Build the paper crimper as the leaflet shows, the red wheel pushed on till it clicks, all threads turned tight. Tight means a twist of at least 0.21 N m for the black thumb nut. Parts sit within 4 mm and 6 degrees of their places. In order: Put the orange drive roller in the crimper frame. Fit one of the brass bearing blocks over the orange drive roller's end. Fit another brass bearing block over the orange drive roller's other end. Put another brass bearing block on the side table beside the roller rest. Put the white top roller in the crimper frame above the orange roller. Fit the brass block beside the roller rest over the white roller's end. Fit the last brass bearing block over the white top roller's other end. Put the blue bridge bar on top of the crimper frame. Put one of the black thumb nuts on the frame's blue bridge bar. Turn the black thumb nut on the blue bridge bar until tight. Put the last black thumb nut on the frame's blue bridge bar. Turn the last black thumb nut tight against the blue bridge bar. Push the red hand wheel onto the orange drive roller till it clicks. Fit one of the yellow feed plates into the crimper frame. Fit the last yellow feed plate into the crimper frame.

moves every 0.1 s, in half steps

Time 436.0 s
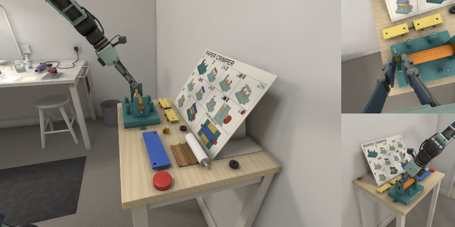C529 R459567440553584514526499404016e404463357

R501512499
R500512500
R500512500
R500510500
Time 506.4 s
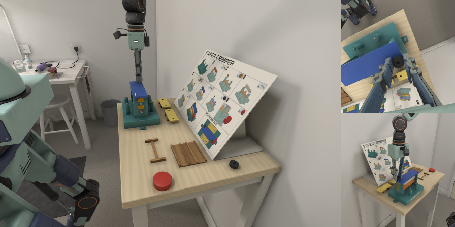C529 R466560441499600500501500600026e432433384

R499500502498614499500
R500500500500616500500
R500500500500616500500
R500500500500618500500
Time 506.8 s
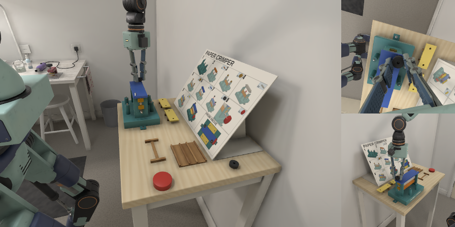C529 R466560442499600500577501564025e426433389

R500500500500616500500e479500515
R500500500500616500500
R500500500498616499500
R500500500498588499500
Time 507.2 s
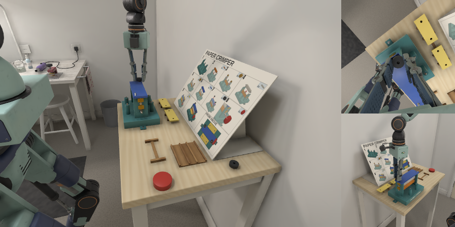C529 R466560442499600500598501481025e421434393

R500500500500542500500
R500500500501510498500
hold
hold
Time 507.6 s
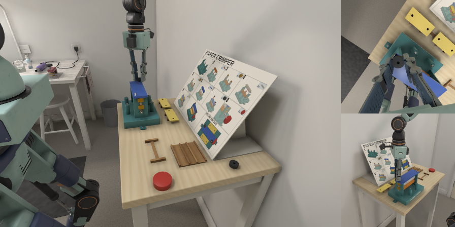C529 R466560442500600500593500462025e420434393

R500500500500500500510
hold
hold
hold
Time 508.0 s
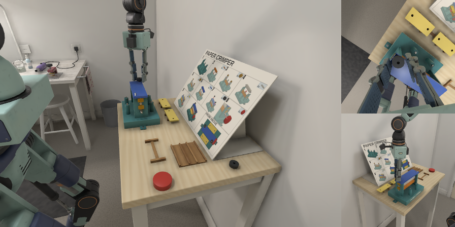C529 R466560442500600500593500462035e420434393

R500500500500472500500
R498500499500426500500
R500500500500396500500
R500500500500386500500
